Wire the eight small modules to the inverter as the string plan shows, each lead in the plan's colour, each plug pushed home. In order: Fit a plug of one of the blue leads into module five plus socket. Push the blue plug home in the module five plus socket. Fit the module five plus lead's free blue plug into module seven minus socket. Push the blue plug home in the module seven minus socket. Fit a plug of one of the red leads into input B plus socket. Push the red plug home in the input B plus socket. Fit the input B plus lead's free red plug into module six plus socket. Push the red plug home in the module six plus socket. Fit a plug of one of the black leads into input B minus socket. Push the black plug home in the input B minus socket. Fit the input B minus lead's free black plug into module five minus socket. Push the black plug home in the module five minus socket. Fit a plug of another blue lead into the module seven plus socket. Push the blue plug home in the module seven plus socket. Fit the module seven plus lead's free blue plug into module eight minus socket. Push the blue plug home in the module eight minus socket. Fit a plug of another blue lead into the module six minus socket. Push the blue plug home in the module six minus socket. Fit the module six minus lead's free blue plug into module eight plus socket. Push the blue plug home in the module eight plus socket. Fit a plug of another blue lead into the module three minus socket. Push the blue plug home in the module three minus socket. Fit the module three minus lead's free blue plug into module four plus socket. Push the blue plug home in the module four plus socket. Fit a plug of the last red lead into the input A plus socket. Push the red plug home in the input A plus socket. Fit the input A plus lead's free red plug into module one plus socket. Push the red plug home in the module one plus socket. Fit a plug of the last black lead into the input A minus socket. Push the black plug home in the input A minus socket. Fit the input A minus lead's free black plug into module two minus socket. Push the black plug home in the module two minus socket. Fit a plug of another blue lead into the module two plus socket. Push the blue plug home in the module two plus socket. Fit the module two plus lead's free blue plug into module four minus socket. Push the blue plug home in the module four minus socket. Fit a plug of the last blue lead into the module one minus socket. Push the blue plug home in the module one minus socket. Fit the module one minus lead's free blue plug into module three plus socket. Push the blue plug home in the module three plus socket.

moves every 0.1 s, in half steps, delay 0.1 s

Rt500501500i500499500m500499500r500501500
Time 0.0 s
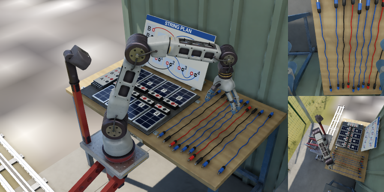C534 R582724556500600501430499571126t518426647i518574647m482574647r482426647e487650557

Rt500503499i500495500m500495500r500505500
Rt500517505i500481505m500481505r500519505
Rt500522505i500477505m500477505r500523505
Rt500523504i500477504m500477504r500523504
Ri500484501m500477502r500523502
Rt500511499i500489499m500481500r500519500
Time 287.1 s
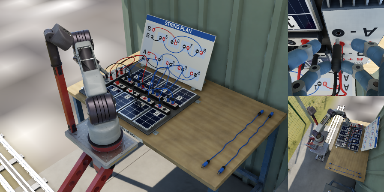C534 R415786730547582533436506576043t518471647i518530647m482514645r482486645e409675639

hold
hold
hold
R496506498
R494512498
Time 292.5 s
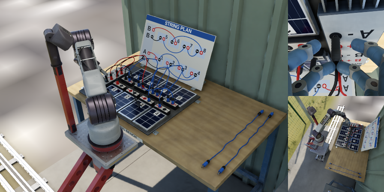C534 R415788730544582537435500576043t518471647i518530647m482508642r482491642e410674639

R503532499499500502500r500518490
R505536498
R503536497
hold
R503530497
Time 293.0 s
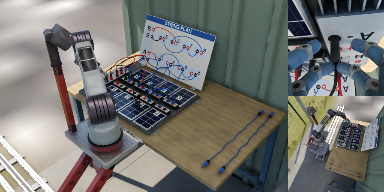C534 R415790730544581539435499576043t518471647i518530647m482508641r482490641e410676639

R502514494
R502500494
R502498496
R501498498
Rr500517491
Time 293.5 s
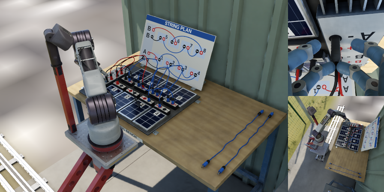C534 R415790730544582538435500576043t518471647i518530647m482508642r482491642e410675639

hold
Rm500502500r500497500
Rm500510499r500490499
Rm500509498
Rm500513501r500485502
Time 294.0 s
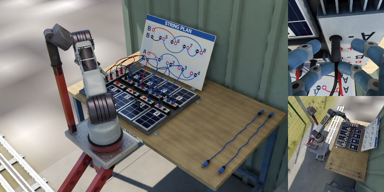C534 R415790730544582537435500576043t518471647i518530647m482512641r482487641e410675639

Rm500511504r500491504
Rm500506504r500496504
Rm500502504r500499503
Rr500501502
hold
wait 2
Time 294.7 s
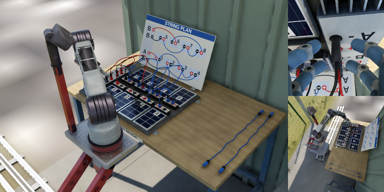C534 R415790730544582537435500576043t518471647i518530647m482523646r482477646e410675639

R487482488
R476464475500496500500
R472448463503488499500
R481448456503480499500
R490446451504468502500
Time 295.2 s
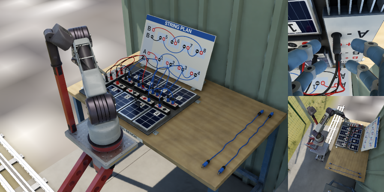C534 R411782724542581540431499573043t518471647i518530647m482523646r482477646e409668635

R500448446505460504500
R512446438504454510500
R522442429500448515500
R537444420495448522500
R546450419491452522500
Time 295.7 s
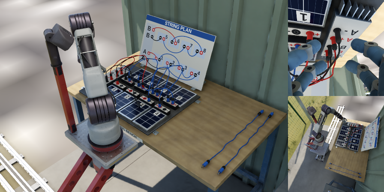C534 R412768709516582555409491541043t518471647i518530647m482523646r482477646e417644620

R540468439491466518500
R527486466494480510500
R516496483495488507500
R517496485496492505500
R518496483494492504500
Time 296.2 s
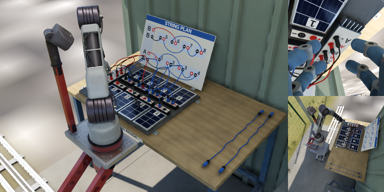C534 R419761698493586551404481520043t518471647i518530647m482523646r482477646e431632609

R518496482494492504500
R518494483494492504500
R517494485494492504500
R517496485494492504500
R530494473490486504500
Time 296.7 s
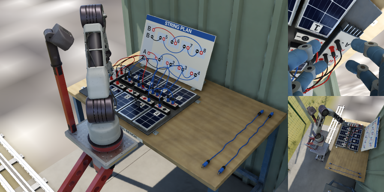C534 R423760694486587547403478514043t518471647i518530647m482523646r482477646e436630606

R557492456479474509500
R579490444469466507500
R590492439462462502500
R587492440457460495500
R585492444453460487500
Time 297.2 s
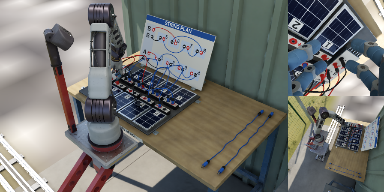C534 R439758681474594521404474494043t518471647i518530647m482523646r482477646e446628604

R576492451453462479500
R569490457456464471500
R560492464457468467500
R552492467458470466500
R543494474460474466500
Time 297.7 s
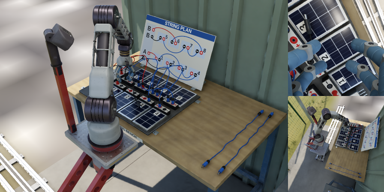C534 R458756668494597478405488472043t518471647i518530647m482523646r482477646e451633609

R534494479467478469500
R523498486473482476500
R515498489482488482500
R509500493487492488500
hold
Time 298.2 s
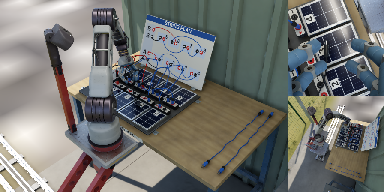C534 R466754662519588456409499458043t518471647i518530647m482523646r482477646e447638617

hold
R500500500
hold
R502510505496500498500
R503528514489502495500
R507554525481502494500
R510576534475504492500
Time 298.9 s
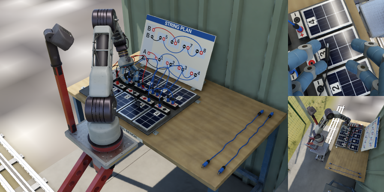C534 R467757663522585452409499458043t518471647i518530647m482523646r482477646e447642621

R511592541472504489500
R510598545471504486500
R509594541475504488500
R510582534480504490500
R507562525487502490500
